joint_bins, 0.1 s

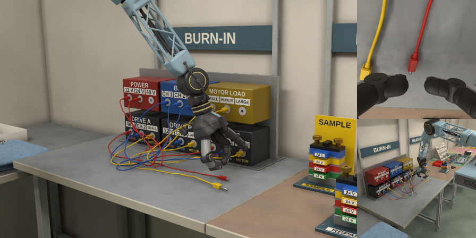R joints 4 73 -18 78 11 17 -37, 843 -275 895, 19 -26 -95, 94 34 9, 19, tips 0 -22 158, 30 125 157, 0 20 160, -30 125 157. Torso joints 773. Camera -127 -1266 1330, 62 76 -20, 77 -63 -3

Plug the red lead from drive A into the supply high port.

127 130 127 127 129 128 130 30 128 128 128 128 128 128 128 128 128 128 128 128 128
